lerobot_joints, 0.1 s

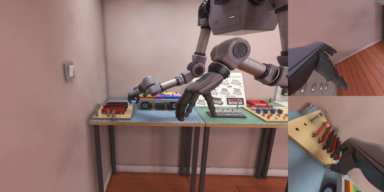R joints 2 5 68 -49 -43 41, 474 -417 66, -4 -49 -87, 94 -31 13, 13, tips 15 27 124, 22 65 126, 5 44 74, -11 40 66, -27 38 59. L joints -22 6 134 1 -76 0, 340 301 222, -1 9 -100, -100 4 2, 96, tips 15 12 123, 26 -105 124, 5 -106 125, -16 -106 122, -40 -102 103. Torso joints 649. Base. Camera 590 783 415, -15 -96 -24, -99 16 0
{"right_j1.pos": 2.0, "right_j2.pos": 5.1, "right_j3.pos": 68.4, "right_j4.pos": -49.1, "right_j5.pos": -43.4, "right_j6.pos": 40.5, "right_grip.pos": 13, "right_thumb_x.pos": 14.7, "right_thumb_y.pos": 26.9, "right_thumb_z.pos": 124.5, "right_index_x.pos": 22.1, "right_index_y.pos": 65.4, "right_index_z.pos": 125.6, "right_middle_x.pos": 5.0, "right_middle_y.pos": 43.6, "right_middle_z.pos": 74.4, "right_ring_x.pos": -11.3, "right_ring_y.pos": 40.1, "right_ring_z.pos": 66.0, "right_little_x.pos": -27.0, "right_little_y.pos": 37.5, "right_little_z.pos": 59.4, "left_j1.pos": -22.2, "left_j2.pos": 6.4, "left_j3.pos": 134.2, "left_j4.pos": 0.5, "left_j5.pos": -75.8, "left_j6.pos": 0.1, "left_grip.pos": 100, "left_thumb_x.pos": 15.0, "left_thumb_y.pos": 12.0, "left_thumb_z.pos": 123.1, "left_index_x.pos": 25.9, "left_index_y.pos": -105.4, "left_index_z.pos": 124.4, "left_middle_x.pos": 5.0, "left_middle_y.pos": -106.2, "left_middle_z.pos": 125.3, "left_ring_x.pos": -16.1, "left_ring_y.pos": -106.3, "left_ring_z.pos": 121.7, "left_little_x.pos": -39.7, "left_little_y.pos": -102.0, "left_little_z.pos": 103.2, "t1.pos": 648.8, "forward.pos": 0.0, "left.pos": 0.0, "turn_left.pos": 0.0}

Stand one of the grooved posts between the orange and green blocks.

{"right_j1.pos": 3.9, "right_j2.pos": 4.4, "right_j3.pos": 61.4, "right_j4.pos": -55.0, "right_j5.pos": -41.3, "right_j6.pos": 47.6, "right_grip.pos": 13, "right_thumb_x.pos": 14.6, "right_thumb_y.pos": 26.9, "right_thumb_z.pos": 124.9, "right_index_x.pos": 21.7, "right_index_y.pos": 66.0, "right_index_z.pos": 126.0, "right_middle_x.pos": 5.0, "right_middle_y.pos": 43.6, "right_middle_z.pos": 74.5, "right_ring_x.pos": -11.3, "right_ring_y.pos": 40.1, "right_ring_z.pos": 66.1, "right_little_x.pos": -27.0, "right_little_y.pos": 37.5, "right_little_z.pos": 59.5, "left_j1.pos": -22.3, "left_j2.pos": 6.5, "left_j3.pos": 134.2, "left_j4.pos": 0.7, "left_j5.pos": -75.8, "left_j6.pos": 0.3, "left_grip.pos": 100, "left_thumb_x.pos": 15.0, "left_thumb_y.pos": 11.9, "left_thumb_z.pos": 123.1, "left_index_x.pos": 25.9, "left_index_y.pos": -105.4, "left_index_z.pos": 124.4, "left_middle_x.pos": 5.0, "left_middle_y.pos": -106.2, "left_middle_z.pos": 125.3, "left_ring_x.pos": -16.1, "left_ring_y.pos": -106.3, "left_ring_z.pos": 121.7, "left_little_x.pos": -39.7, "left_little_y.pos": -102.0, "left_little_z.pos": 103.2, "t1.pos": 648.9, "forward.pos": -0.2, "left.pos": 0.1, "turn_left.pos": 0.0}
